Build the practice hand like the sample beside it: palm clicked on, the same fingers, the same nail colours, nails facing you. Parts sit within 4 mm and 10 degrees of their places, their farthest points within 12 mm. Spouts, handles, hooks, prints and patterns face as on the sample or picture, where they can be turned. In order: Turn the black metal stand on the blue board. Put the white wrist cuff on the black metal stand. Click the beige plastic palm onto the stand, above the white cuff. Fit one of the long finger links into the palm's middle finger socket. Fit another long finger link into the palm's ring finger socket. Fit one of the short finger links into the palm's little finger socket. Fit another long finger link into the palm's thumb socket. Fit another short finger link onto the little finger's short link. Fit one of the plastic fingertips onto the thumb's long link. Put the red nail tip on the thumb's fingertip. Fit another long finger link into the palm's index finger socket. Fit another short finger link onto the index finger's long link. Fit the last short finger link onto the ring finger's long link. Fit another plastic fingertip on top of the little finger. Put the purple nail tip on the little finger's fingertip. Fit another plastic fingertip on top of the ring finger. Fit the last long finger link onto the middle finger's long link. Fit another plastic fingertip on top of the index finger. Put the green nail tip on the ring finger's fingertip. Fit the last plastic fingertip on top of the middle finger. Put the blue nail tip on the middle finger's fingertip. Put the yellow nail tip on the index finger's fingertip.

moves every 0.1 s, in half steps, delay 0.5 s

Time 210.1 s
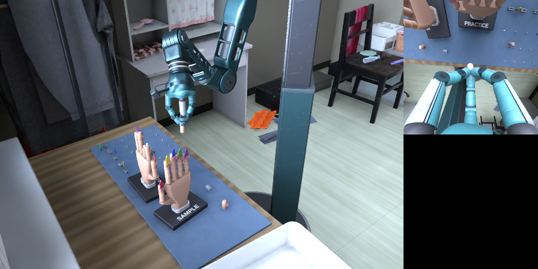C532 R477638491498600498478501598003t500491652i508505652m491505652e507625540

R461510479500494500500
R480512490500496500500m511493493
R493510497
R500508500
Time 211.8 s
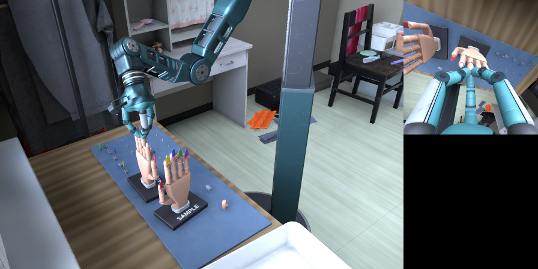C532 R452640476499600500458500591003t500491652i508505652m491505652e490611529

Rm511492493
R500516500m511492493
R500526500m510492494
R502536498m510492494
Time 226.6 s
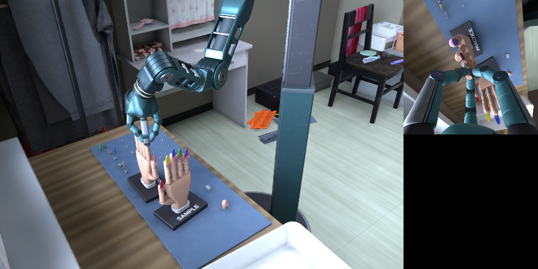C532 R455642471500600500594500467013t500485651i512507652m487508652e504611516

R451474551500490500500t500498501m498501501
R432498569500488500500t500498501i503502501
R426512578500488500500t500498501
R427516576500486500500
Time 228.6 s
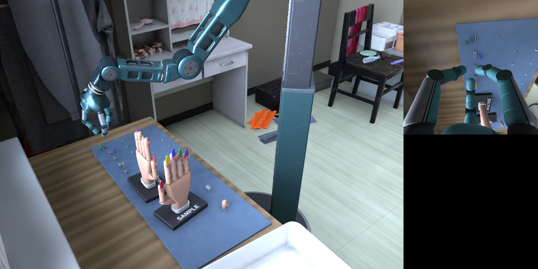C532 R403667526501600500600499504022t500481652i516509652m484509652e484614547

hold
hold
hold
hold
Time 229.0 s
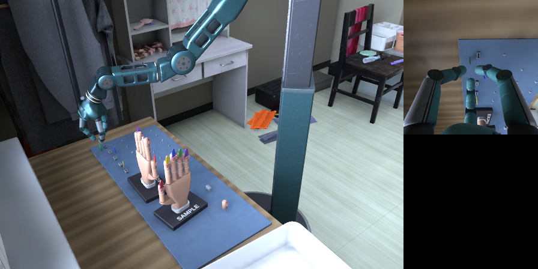C532 R398677532500600500600500508022t500481652i516509652m484509652e479610550

hold
R500512500t500502500i499499500m501499500
R500526500498498500500t500503499i495497498m504498498
R500530498t500502500i498499500m501499500
R500526500i498499499m501499499
R500518500500500500500t500502499i498499499m503499499
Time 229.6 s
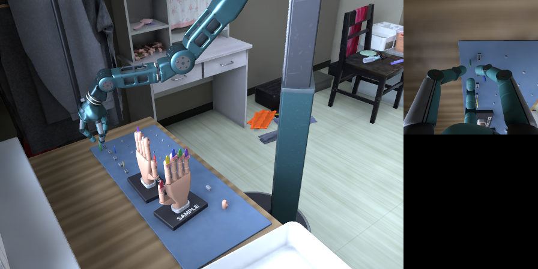C532 R397678532500600500600500508022t500481652i516509652m484509652e478610550

R500512500t500499500i501500500m499500500
R500506500t500502499i497498499m502499499
hold
hold
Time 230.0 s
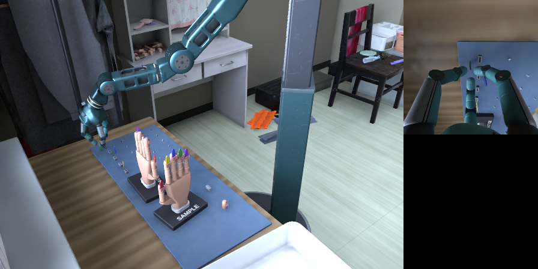C532 R398682531500600500600500509016t500483652i514508652m486508651e477609550

hold
hold
Rt500502501i499500502m500500502
hold
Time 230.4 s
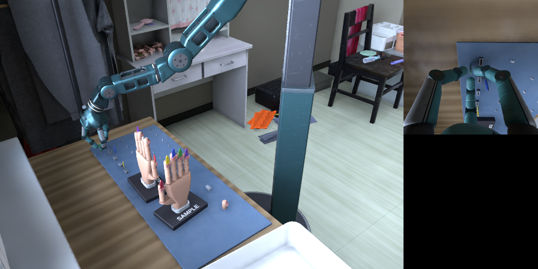C532 R398685531500600500600500509015t500484652i513507651m486508651e476608550

Rt500503501i498499501m501499501
Rt500504500i496498500m503498500
Rt500504500i496498500m504498500
Rt500504500i496498500
Rt500499500i501500500m504498500
Rm504498500
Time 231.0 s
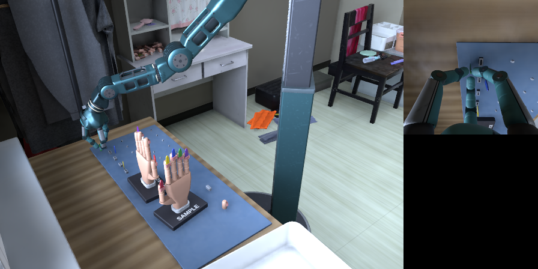C532 R397685531500600500600500509010t500487652i510506652m487507652e476608550

Rm504498500
Rt500502499i497498498m501499499
Rt500506498i492496496m504497497
Rt500509496i489493494m508495494
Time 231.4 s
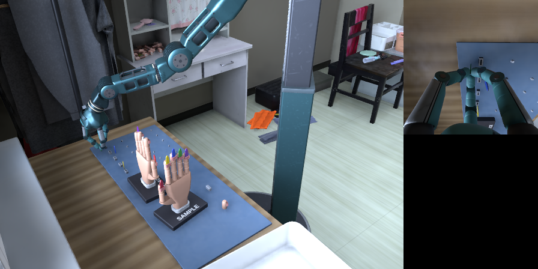C532 R397685531500600500600500509003t500490653i508504653m491505652e476608550

Rt500509496i488493493m510494494
Rt500508496
Rt500506497i491494495m504498498
Rt500505498i492495496m502499499
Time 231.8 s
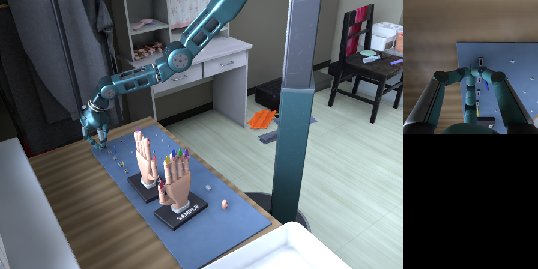C532 R398685531500600500600500509002t500490652i508505653m494504652e476608550

hold
R500490500
R500472500t500506497m503498498
R507450493
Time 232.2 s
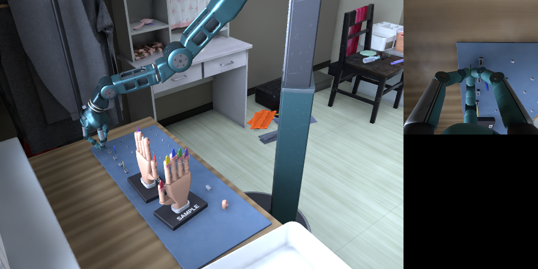C532 R398685531500600500600500509000t500491652i507504652m497502650e476608550

R519430482
R533418469i492494495
R543414459t500507496i491493494m504497497
R549412451t500508496i490493493m505497497
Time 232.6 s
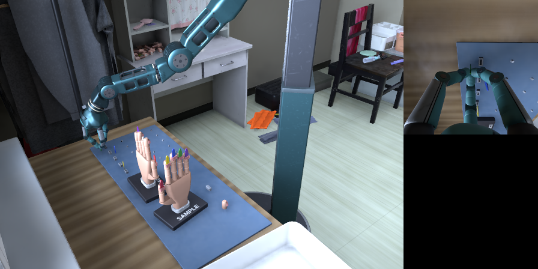C532 R397685531500600500600500509000t500491652i507504652m496502651e476608550

R553412449i489492492m506497496
R553414447t500508496i489492493
R554418444i490492493
R558422442502502498500i490492493m505497497
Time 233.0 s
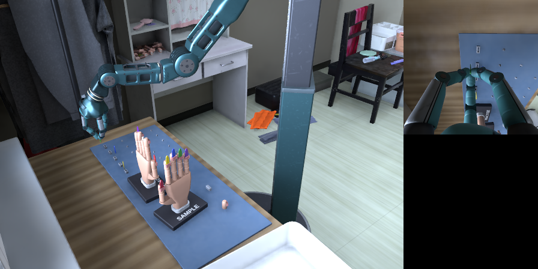C532 R402668527499600500600501509000t500491652i507504652m496502651e484614548

R561426439i490492493
R566434434i490492493
R570444431i490492493
R573454426i490492493
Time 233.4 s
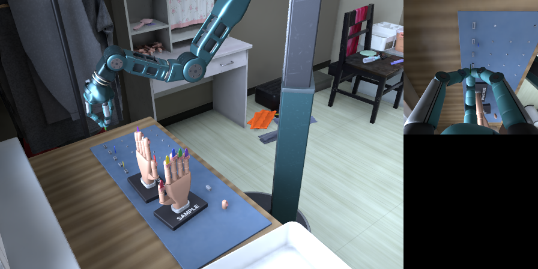C532 R412652517499600499600501509000t500491652i506504652m496502650e487616544

R577468424i490492492
R573480428t500507496i491492494m503498498
R566488434t500506497i493493495m501499499
R553500449i493493495
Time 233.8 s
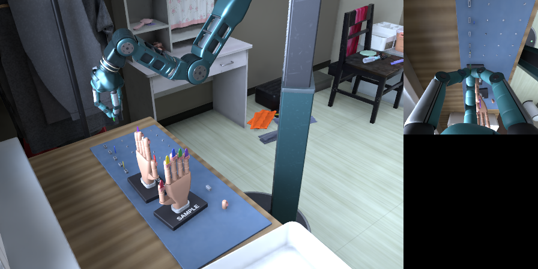C532 R426636504499600500600501508000t500491652i506504652m496502650e490614536

R536516466i493493495
R519524482500502500500i493493495
R507520493i493493495
R502514500i493493495
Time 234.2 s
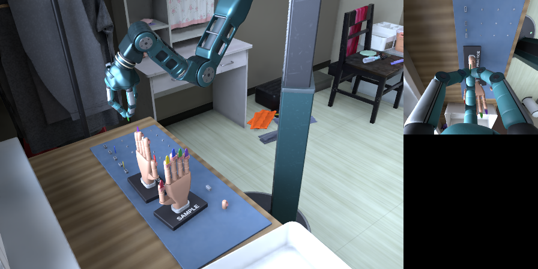C532 R443628486500600500600500508000t500491652i507504652m496502650e497612524

Ri493493495
Ri493493495m501499500
Ri493493495
Ri492493495
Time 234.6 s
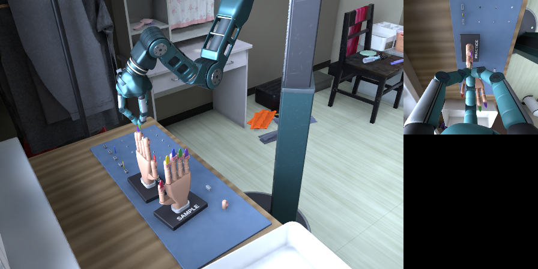C532 R450631480500600500600500508000t500491652i507504652m496503651e501613522

Ri493493495
Ri493493495
Ri492493495
Ri492493495
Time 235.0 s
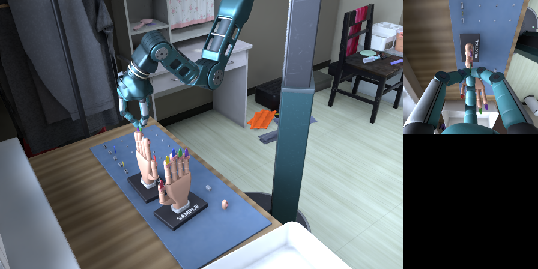C532 R450633479500600500600500507000t500491652i507504652m495503651e501614523

R500502500500498500500i492493495
R502504500500494498500i492493495
R502508500500492498500i492493495
R500508500i492492495
R498506500i492492495
Ri492492494
R500504500i493492494
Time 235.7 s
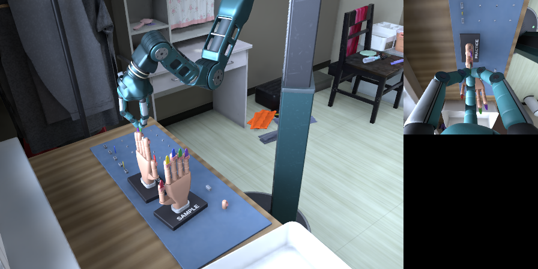C532 R450633479500600500600500509000t500491652i507504652m495503651e501614523

R500508500i492492494
R500508500t501507496i492492494
Ri492492494m502498498
Rt501507496i492492494
